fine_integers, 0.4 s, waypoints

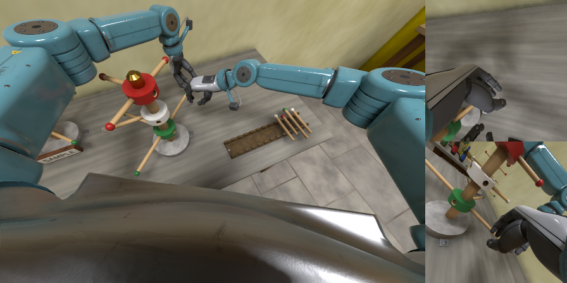R 488 122 148, 7 33 -94, 10 94 33, 16, tips 15 32 124, 21 63 125, 4 64 125. L 589 153 136, -19 -68 -70, -11 -70 71, 20, tips 15 -29 124, 21 -64 126, 0 -64 125. Base. Head 8 65. Camera 131 9 573, 42 6 -91, 14 -99 0
48773,12245,14795,1631,30440,5195,1596,1520,3233,12395,2110,6287,12515,401,6371,12523,58858,15263,13592,23480,-2225,-1695,1978,1517,-2917,12435,2139,-6419,12554,28,-6372,12513,0,0,0,1397,11345

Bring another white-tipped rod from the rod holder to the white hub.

48870,2389,14667,-1347,31041,3108,1828,1547,3004,12424,2123,6344,12527,400,6300,12522,59165,15283,13794,23497,-2169,-1692,1970,1529,-2927,12435,2124,-6395,12529,345,-6436,12514,10,5,1,1389,11342
